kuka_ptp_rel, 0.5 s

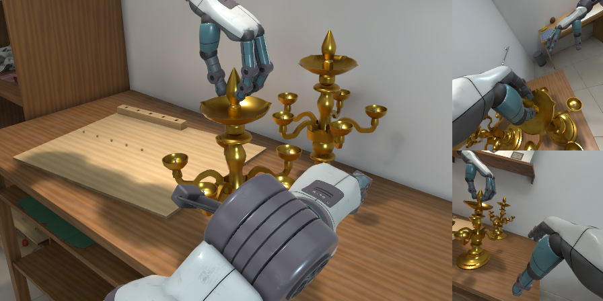R joints 28 44 34 112 84 -79 -9, 603 -498 277, 29 43 -86, 88 23 41, 119, tips 21 -14 152, 30 130 154, 6 130 155. L joints 126 23 -89 99 87 -59 23, 689 -170 368, 2 -1 -100, -54 84 -2, 20, tips 24 -36 153, 35 -77 154, 8 -78 154. Torso joints 470. Base. Camera 237 -939 664, 44 79 -42, 87 -50 -3

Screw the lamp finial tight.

R: PTP_REL {A1 -0.06, A2 -0.04, A3 0.00, A4 0.05, A5 -0.04, A6 0.01, A7 0.01}
L: PTP_REL {A1 -6.43, A2 -3.91, A3 7.31, A4 -12.80, A5 22.78, A6 -9.96, A7 -49.12}
L: GRIP(5.5)
